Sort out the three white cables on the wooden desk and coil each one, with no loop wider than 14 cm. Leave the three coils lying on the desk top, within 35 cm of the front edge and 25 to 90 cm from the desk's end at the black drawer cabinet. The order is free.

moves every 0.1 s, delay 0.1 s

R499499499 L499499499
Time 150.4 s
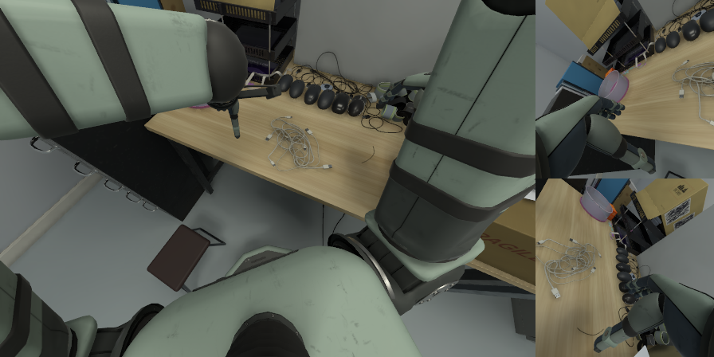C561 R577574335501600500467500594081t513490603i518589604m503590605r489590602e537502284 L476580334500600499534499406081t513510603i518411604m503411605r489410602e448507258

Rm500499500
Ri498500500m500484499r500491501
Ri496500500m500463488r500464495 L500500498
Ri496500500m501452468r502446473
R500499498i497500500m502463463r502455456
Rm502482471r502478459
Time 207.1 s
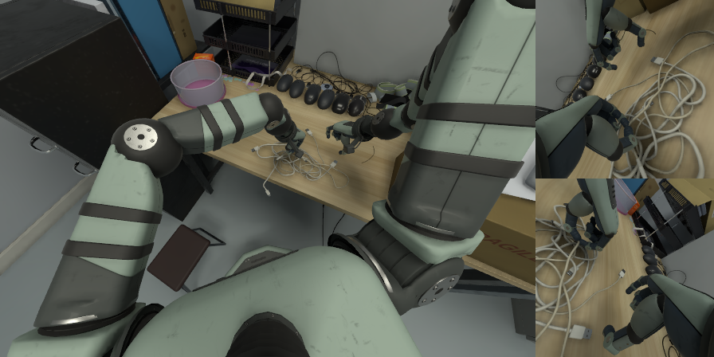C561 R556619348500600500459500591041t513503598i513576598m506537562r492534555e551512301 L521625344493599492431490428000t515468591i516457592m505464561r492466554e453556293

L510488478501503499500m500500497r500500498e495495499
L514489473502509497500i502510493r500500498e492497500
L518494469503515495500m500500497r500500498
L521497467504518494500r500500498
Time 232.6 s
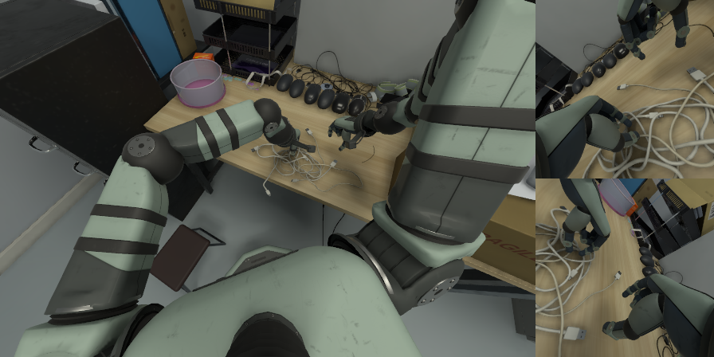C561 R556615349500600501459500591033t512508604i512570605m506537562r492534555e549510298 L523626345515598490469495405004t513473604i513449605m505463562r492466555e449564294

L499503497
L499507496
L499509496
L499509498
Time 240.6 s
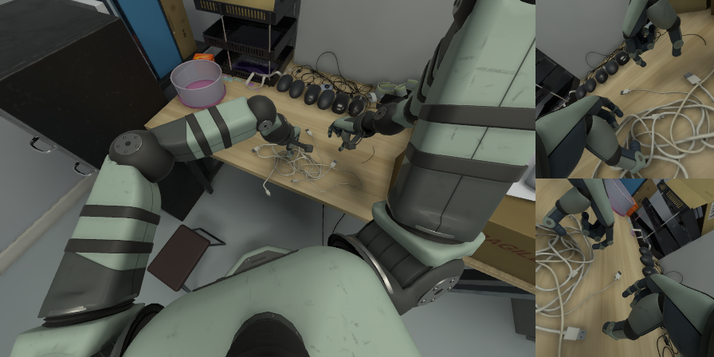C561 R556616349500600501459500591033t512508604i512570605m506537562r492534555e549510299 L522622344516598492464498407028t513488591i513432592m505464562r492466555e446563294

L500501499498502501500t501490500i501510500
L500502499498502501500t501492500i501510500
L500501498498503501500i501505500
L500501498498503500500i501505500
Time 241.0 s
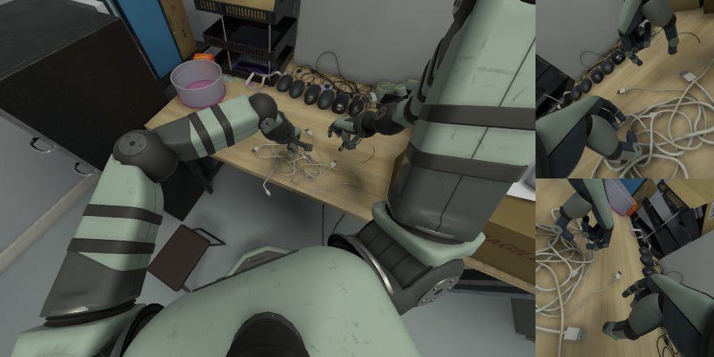C561 R556616349500600501459500591033t512508604i512570605m506537562r492534555e549510299 L522623344514598488460494409010t514476591i514444592m505464562r492466555e448562294

Lt500499500i500501500
Lt500502499i501506498m500500499r500500499
Lt500503500i500501500m501500500r500501500
Lt500499500i500502500m500499500
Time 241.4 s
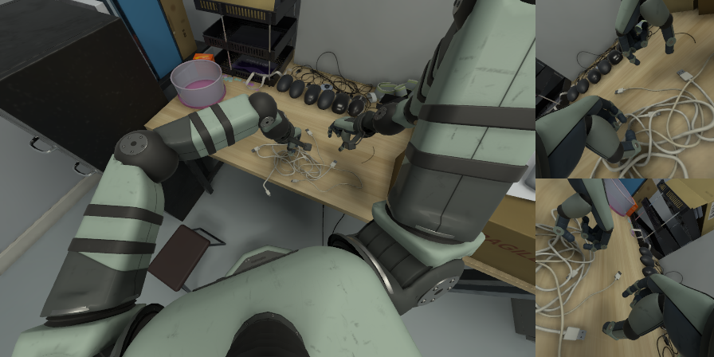C561 R556616349500600501459500591033t512508604i512570605m506537562r492534555e549510299 L522623344514598487458493409008t515476590i515448591m505464562r492466555e448563294

L500502499t500498499i500501500
L500504499t500491496i501508496m500500498r500499498
L500505499t500498500i500501500m500500501r500499500
L499505499t500498500i500502500m500501500
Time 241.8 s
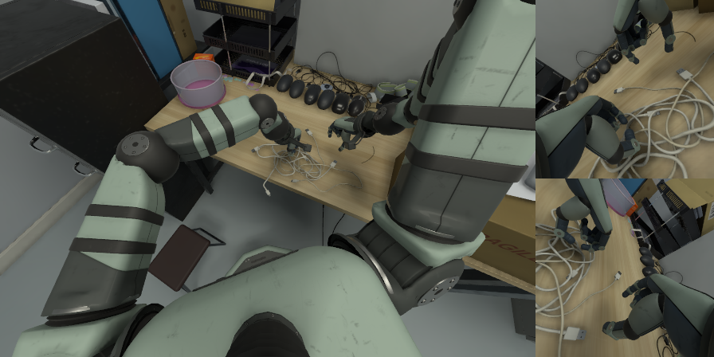C561 R556616349500600501459500591033t512508604i512570605m506537562r492534555e549510299 L522625344514598487458493409001t515471588i516452589m505463561r492466554e448563294

L499505499t500502502i499496502m500500501r500500501
L499505499
L500504499500500501500
L500504499
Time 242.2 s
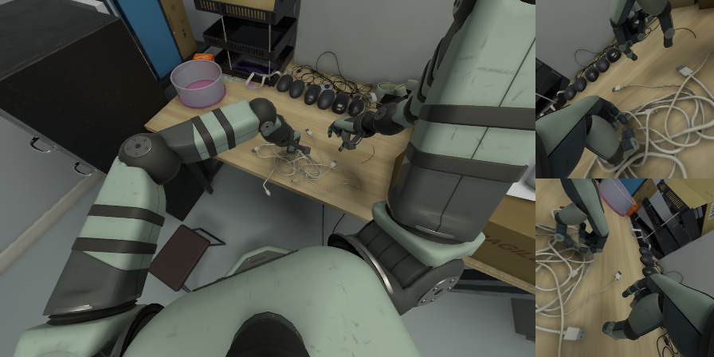C561 R556616349500600501459500591033t512508604i512570605m506537562r492534555e550510299 L522627344513598486458493409005t515473590i515449591m505463562r492466555e448565294

L499505499
L499505499
L499502499
hold
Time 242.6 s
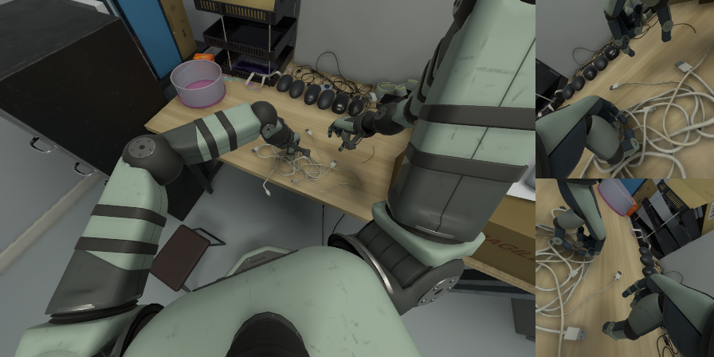C561 R556616349500600501459500591033t512508604i512570605m506537562r492534555e549510299 L522629344513598486458493409005t515473590i515448591m505463562r492466555e449566294

hold
L500504500
L500509501
L500511500
L500510499
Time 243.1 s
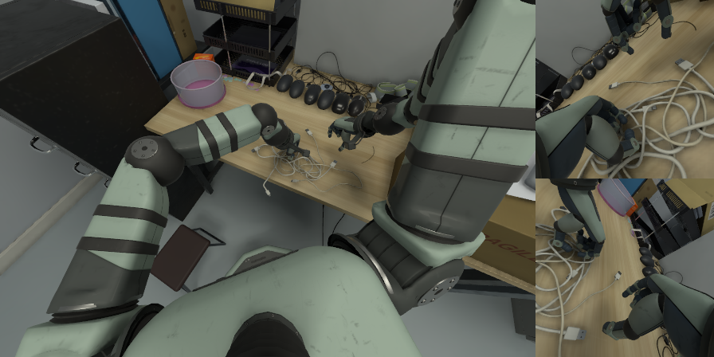C561 R556616349500600501459499591033t512508604i512570605m506537562r492534555e549510299 L522632345513598486458493409005t515473590i515448591m505463562r492466555e449567294

L500506499
Li500499501e501508500
hold
hold
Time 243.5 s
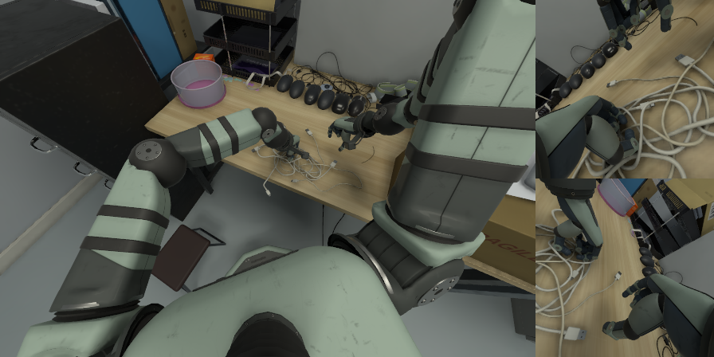C561 R556616349500600501459499591033t512508604i512570605m506537562r492534555e550510299 L523633345513598487459494409004t515473590i515449590m505463562r492466555e449569295

L499503498496501499500i499498502
L499503498492502497500
L500503499490502496500i499497503
L500503499490502497500
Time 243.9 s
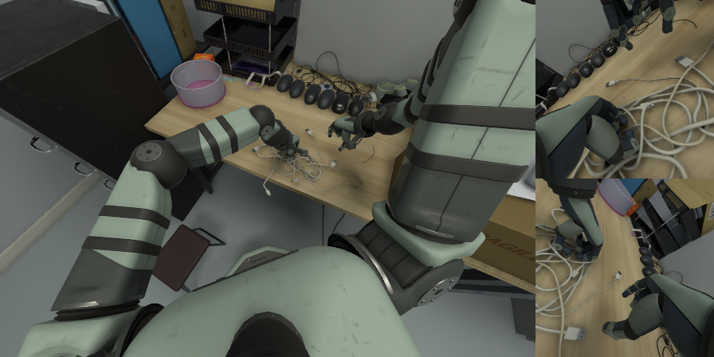C561 R556616349500600501459499591033t512508604i512570605m506537562r492534555e550510299 L523633346516597481457489410004t515473590i515450591m505463562r492466555e450570295

Li499496503
L500504497497501500500
L500504497i499495503
Li499495502
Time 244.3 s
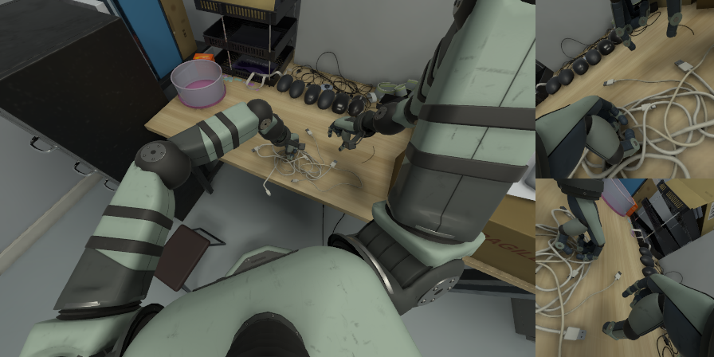C561 R557616349500600501459499591033t512508604i512570605m506537562r492534555e550510299 L523633346518595474456485412004t515473590i515450591m505463562r492466555e451570295

Lt500498500i500499502
Lt500495500i500504501
Lt500495500
Lt500496500i501505500
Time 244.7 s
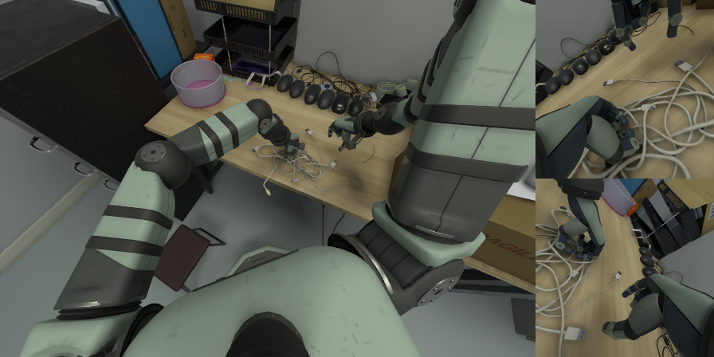C561 R557616349500600501459499591033t512508604i512570605m506537562r492534555e550510299 L523633346518595474456485412000t515471590i515452592m505463562r492466555e451570294

Lt500497500i501505500
Lt500497500i501504500
Lt500496500i500504499
Lt500496500i500505499
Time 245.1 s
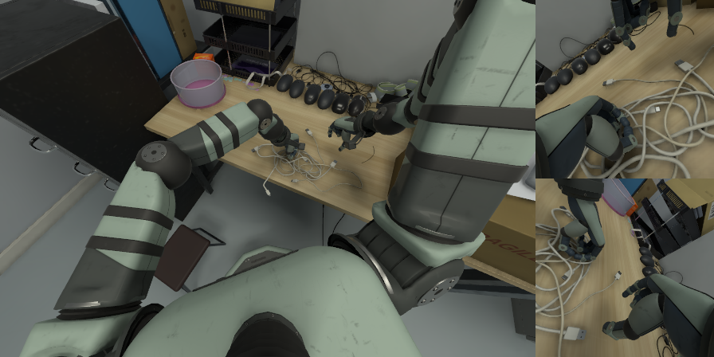C561 R556616349500600501459500591033t512508604i512570605m506537562r492534555e550510299 L523633345518595474456484412000t515467591i516456592m505463562r492466555e451570294

Lt500495500i500501500
Lt500495500
Lt500494499i500500499
L499502497t500498499i500501499
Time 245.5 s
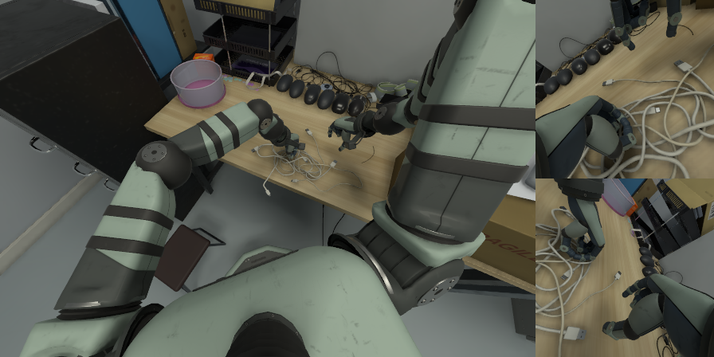C561 R556616349500600501459499591033t512508604i512570605m506537562r492534555e549510299 L523633345518595474455484412000t514465592i516456592m505463562r492466555e451570294

L498499498502499499500t501495497i501505497
L497495499505498498500t502491494i502510495m500500497r500500498
L496491500506498498500t503487491i503514491
R499499498500500500500 L497489499505498498500r500500498
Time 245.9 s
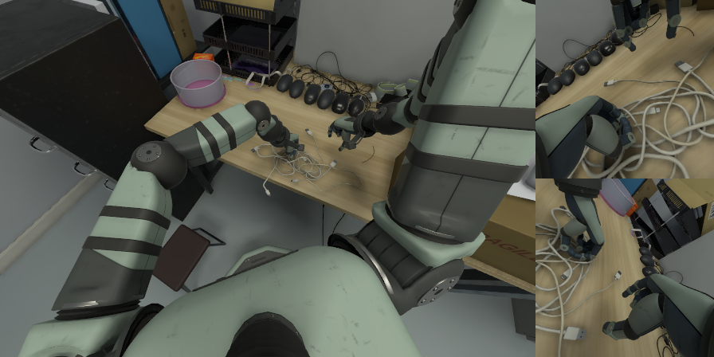C561 R556616349500600501459500591033t512508604i512570605m506537562r492534555e549510298 L522632345520596478457489411000t514464591i516456592m505463561r492466554e446570294

L499492499504499498500m500500497r500500498
R500499499 L500496499r500500498
Lm500500497r500500498
Lt502490493i502510493m500500497r500500498
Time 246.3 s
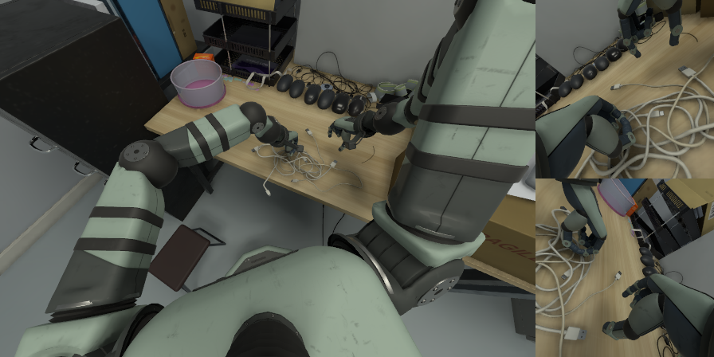C561 R556616349500600500459500591033t512508604i512570605m506537562r492534555e550510299 L522629346522596483458494410000t514464591i516456592m506463557r492466552e444569294

Lt501495496i501505497r500500498
Lt500499498i500502499m500500498r500500498
Li500501499m500499499r500499498
Li501501499
Lt500501499i500498499m500500502r500500501
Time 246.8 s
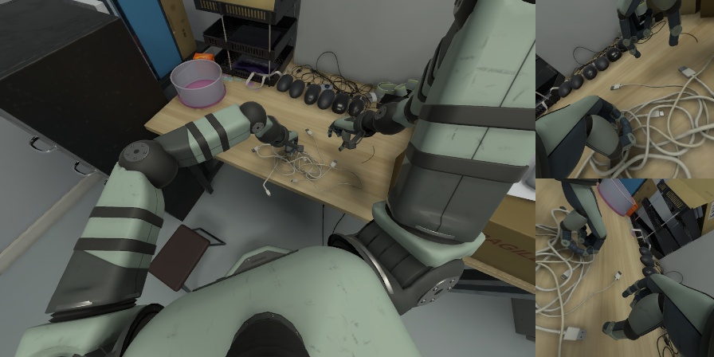C561 R556616349500600500459500591033t512508604i512570605m506537562r492534555e549510298 L522629346522596483458494410000t514465590i516456592m506463554r492465549e444569294

Lt500507500i499493500m500501505r500501505
Lt500510500i499490500m500500505r500502506
Lm500500505r500500505
Li499496500m500500504r500500503
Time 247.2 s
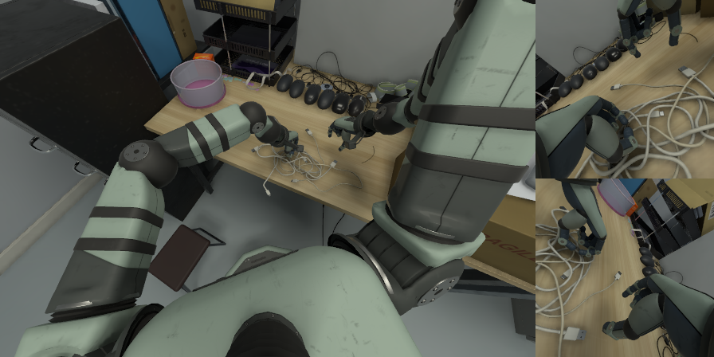C561 R556616349500600500459500591033t512508604i512570605m506537562r492534555e549510298 L522629346522596483458494410003t514472590i515449592m506463559r492467554e444569294

L499500498501500501500
L500501497505499503500t501500500
L501502496508499505500i500501500
L501504497507499504500
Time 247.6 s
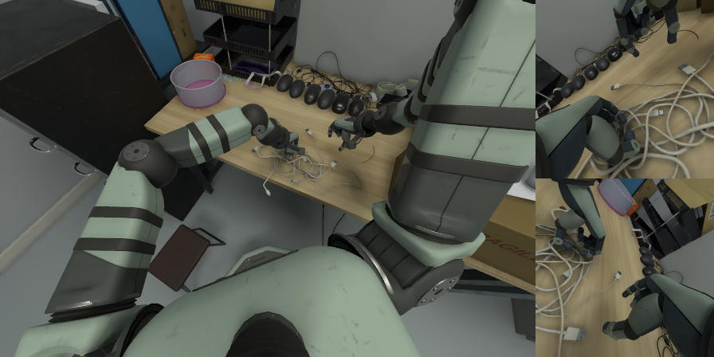C561 R556616349500600500459500591033t512508604i512570605m506537562r492534555e550510298 L522630345519598489459498409007t515475590i515446592m506463562r492466556e445569294

L501506498504499503500t500499500
L500507498i500501500
L500506498501500500500
L499504499501500500500
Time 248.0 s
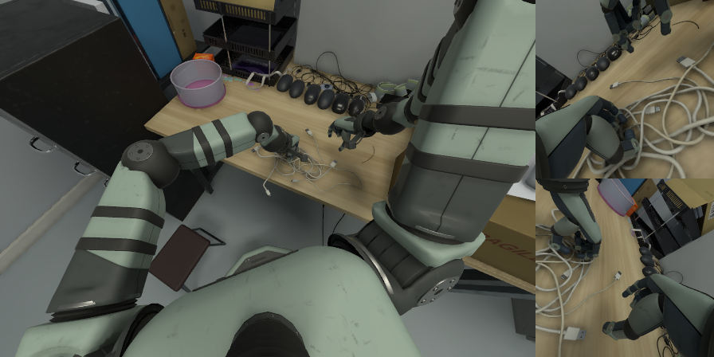C561 R556616349500600500459500591033t512508604i512570605m506537562r492534555e549510298 L522633345516598493459500409006t515474590i515448591m506463562r492466556e445570294

hold
Lt500498499i500503499m500500499r500500499
Lt500495498i501505498m500500497r500500497
hold
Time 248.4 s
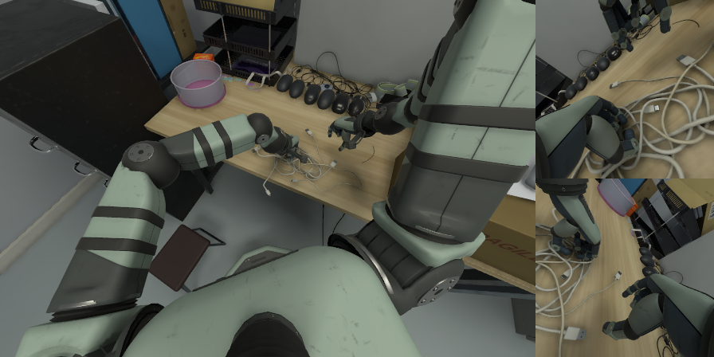C561 R556616349500600500459500591033t512508604i512570605m506537562r492534555e549510299 L522633345516598493459501409004t515472590i515449591m506463561r492466555e445570294

Lm500500497
Lt500499500i500501500m500500497r500500498
Lt500501501i500500501r500500498
hold
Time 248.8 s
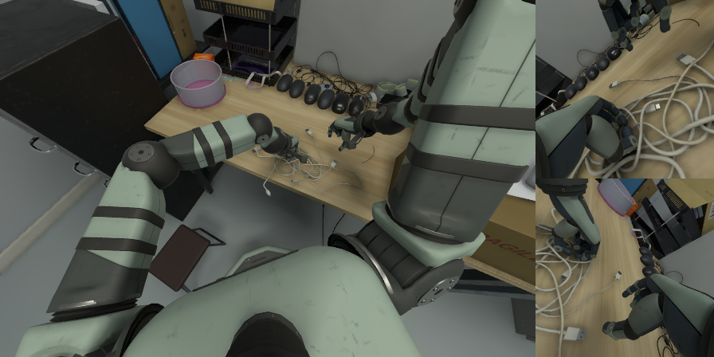C561 R556616349500600500459500591033t512508604i512570605m506537562r492534555e549510299 L522633345516598493459500409000t515469589i516452590m506463558r492466552e445570294

L500499499t499505502i499496502m500500501r499500500
L501499500t499511502i498490502m500500504r500500503
L501499501t499513501i498486501m500500505r500500504
L501499502i498486501
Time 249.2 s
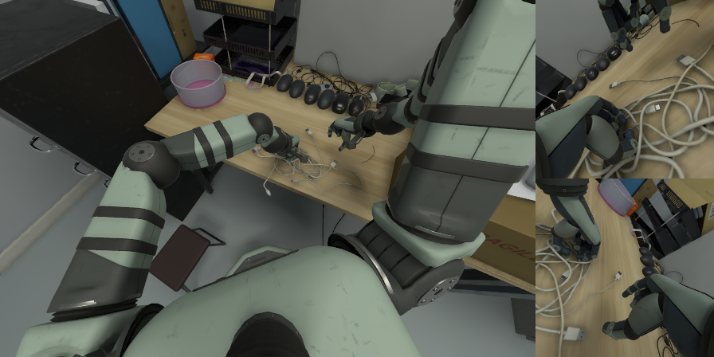C561 R556616349500600501459500591033t512508604i512570605m506537562r492534555e550510299 L523633345516598493459500409011t514478591i515445591m506464560r492466554e446570294

L500499502t500508500i499488500r500500502
L500498502t500506500i499491501
L500498501i499493501
L501498501t499504500i499495501
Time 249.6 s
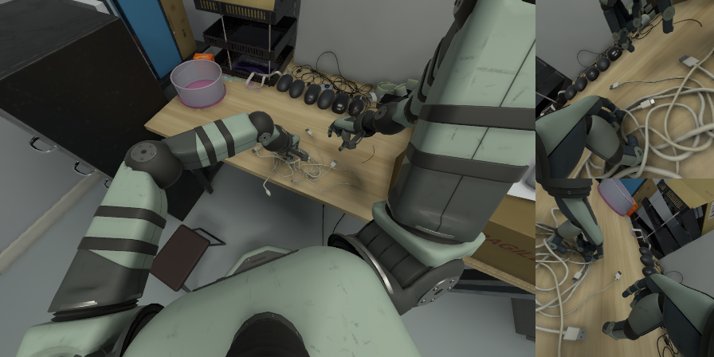C561 R556616349500600500459500591033t512508604i512570605m506537562r492534555e549510299 L523633346516598493459500409024t514485590i513434591m506463562r492466555e447569294

L501498501i499498500
L500498501i500499500
L500499500t500501500i500501500
L500498499t500499500i500502500
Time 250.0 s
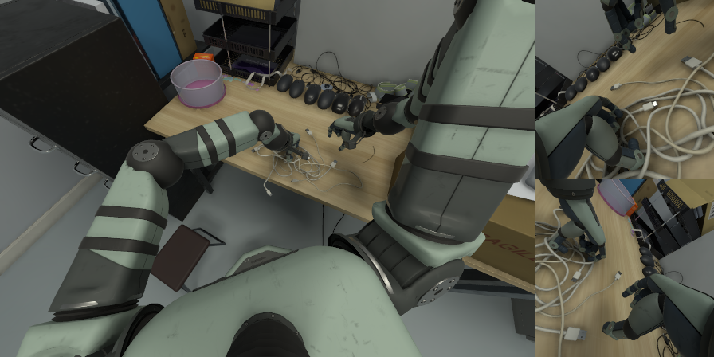C561 R556616349500600500459500591033t512508604i512570605m506537562r492534555e549510299 L523633347516598493459500409027t513487590i513433591m506463562r492466555e447569294

L500493498t501499500i500502500
L499488498t501498500i500502500
L499487498i500502500
L499488498i500502500
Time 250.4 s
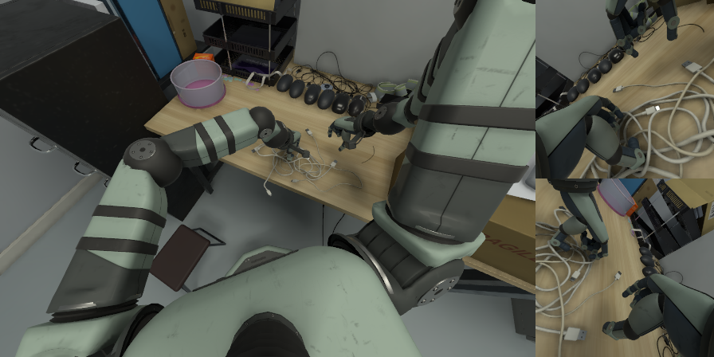C561 R556616349500600500459500591033t512508604i512570605m506537562r492534555e549510299 L523629347516598493459500409024t514486590i513435591m506463562r492466555e447567294

L499492499
hold
hold
Lt499501500
L500499498498500500500t500498500i501504500
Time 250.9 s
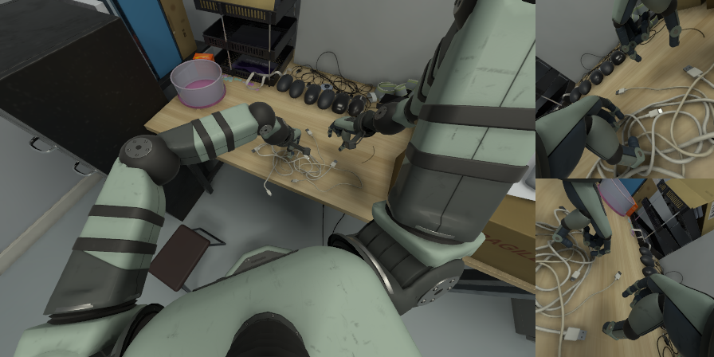C561 R556616349500600500459500591033t512508604i512570605m506537562r492534555e549510298 L523627347516598493459500409023t514485590i513436591m506463562r492466555e447566294

L499500497496501500500t500494500i501507500
L499500497496501500500t501491500i501510500
L499500497496501499500t501490500i500505500
L499500497496501499500i501505500
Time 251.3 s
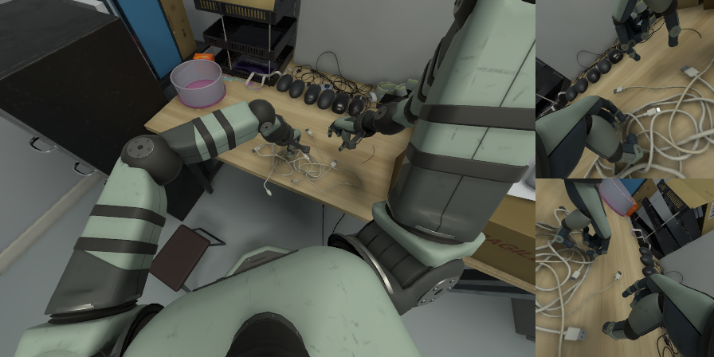C561 R556616349500600500459500591033t512508604i512570605m506537562r492534555e549510298 L523627346516598487458495409011t514478591i514445592m506463562r492466555e448566294

L499501497496501500500t499503499i500502499
L499501497496501500500t500499498i501508497m500500498r500500498
L499500498496500500500t500503500i500502500m500500501r500500501
L499500498496500500500t501498501r500500501
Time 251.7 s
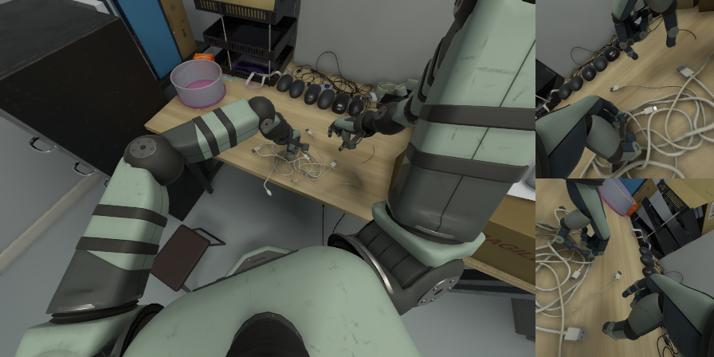C561 R556616349500600500459500591033t512508604i512570605m506537562r492534555e549510298 L523628345516597481458489410007t514476589i515450590m506463561r492466555e449566294

L499500497497501499500t500498501r500500501
L499500498498501500500t500499500i500501500m499500500
L499499498499500500500t500493497i501507497m500500498r500500498
Lt500498500i500499500m499500500r500500499
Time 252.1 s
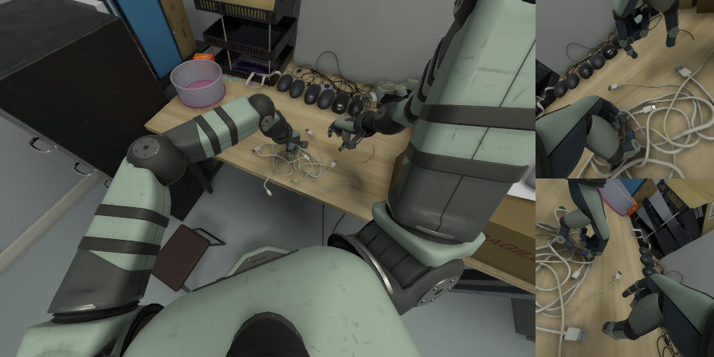C561 R556616349500600500459500591033t512508604i512570605m506537562r492534555e549510298 L523628345516596477457486411005t514474590i515450591m505464562r492466555e450566294

Lr500500501
L499500499t500503502i499494502m500500501r500500501
L499504499t500503501
L499508499
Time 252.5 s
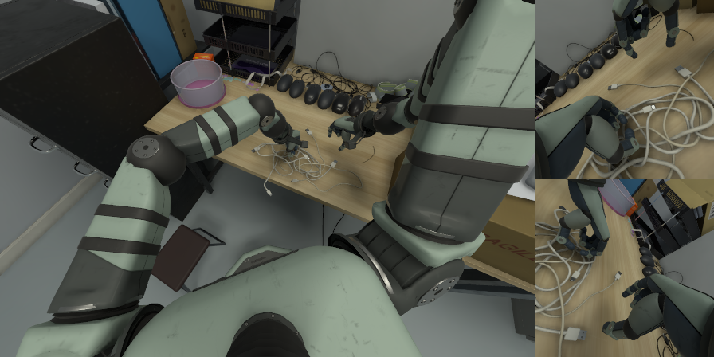C561 R556616349500600500459500591033t512508604i512570605m506537562r492534555e549510298 L523629345516596477457486411006t514474591i515447592m505464562r492466556e450566294

L500509499e501510501
L500509499
L500508499
L499507499
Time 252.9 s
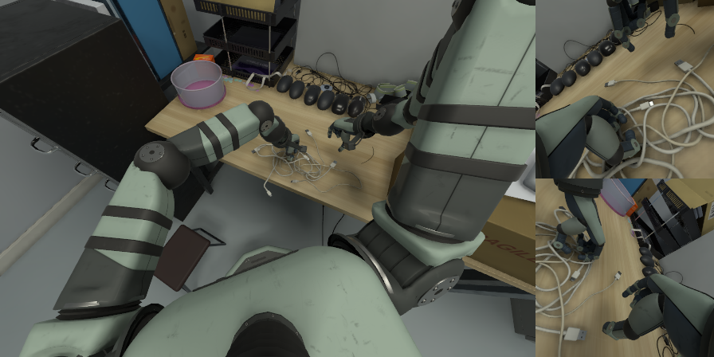C561 R556617349500600500459500591033t512508604i512570605m506537562r492534555e550511299 L523633345516596477457486411007t514475591i515447592m505464562r492466556e450570294

hold
Li500499500
hold
Li499498501
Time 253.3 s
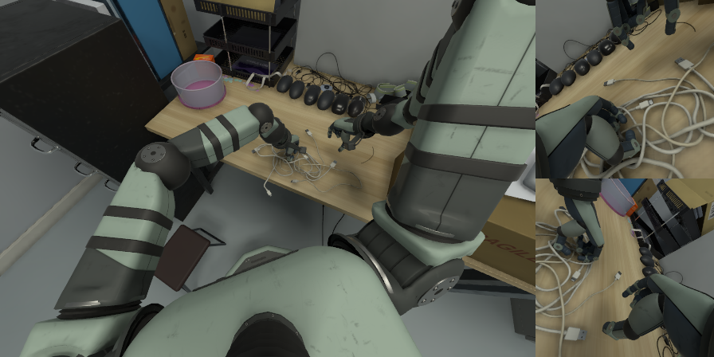C561 R556617349500600501459500591033t512508604i512570605m506537562r492534555e550511299 L523634345517596478457487411007t514475591i515447591m505464562r492466556e450571294

Lt500498500i500500501
Lt500495500i500503501
Li500504501
hold
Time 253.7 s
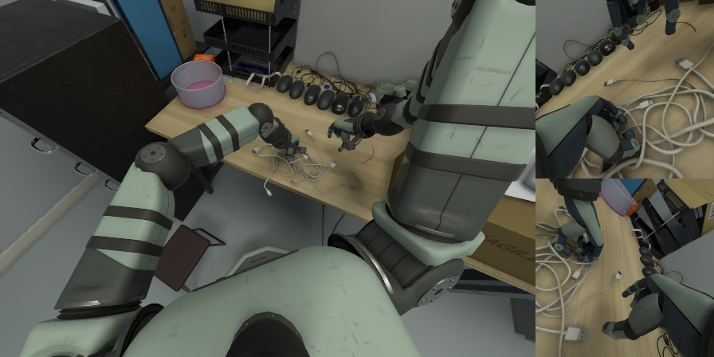C561 R556617349500600500459500591033t512508604i512570605m506537562r492534555e550511299 L523634346517596478457487411003t514471591i515448592m505464562r492466556e450571294

L499502497t500497500i500505500
Li500500499
Lt500497500i500500499
Lt500497500i500499500
Lt500496500
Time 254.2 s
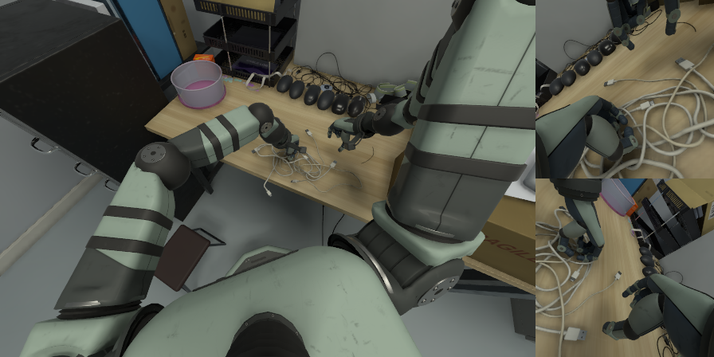C561 R556617349500600500459500591033t512508604i512570605m506537562r492534555e550511299 L523634345517596478457487411000t514468591i515449591m505464562r492466556e450571294

Lt500496500i500499501
Lt500496499
Lt500496499
Lt500496499
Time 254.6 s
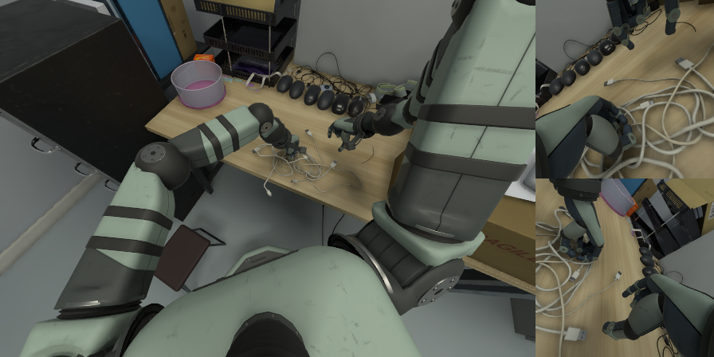C561 R556616349500600501459500591033t512508604i512570605m506537562r492534555e550511299 L523634345517596478457487411000t514464591i515449591m505464562r492466556e450571294

Lt500496500
Lt500498500
Lt501498498i501504499m500500499r500500499
Lt501493495i501509496m500500498r500500498
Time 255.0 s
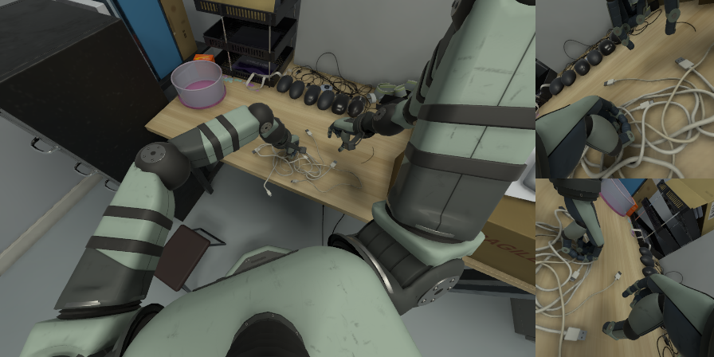C561 R556617349500600501459500591033t512508604i512570605m506537562r492534555e550511299 L523634345517596478457487411000t514461590i515449591m505464562r492466556e450571294

Lt502489491i502513493m500500497r500500497
Lt502488491i502513493m500500497
Lm500500497r500500498
Lt502489492m500500497r500500498
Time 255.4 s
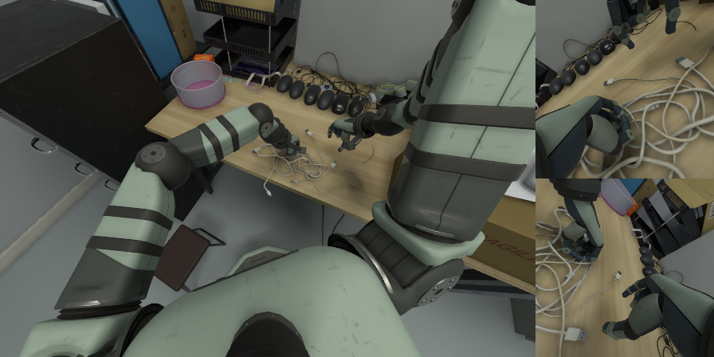C561 R556617349500600500459500591033t512508604i512570605m506537562r492534555e550511299 L523634345517596478457487411000t515459589i518453590m505463559r492466553e450571294

Lr500500498
Lm500500497r500500498
L500500497i500511494r500500498
L500496498m500500498r500500498
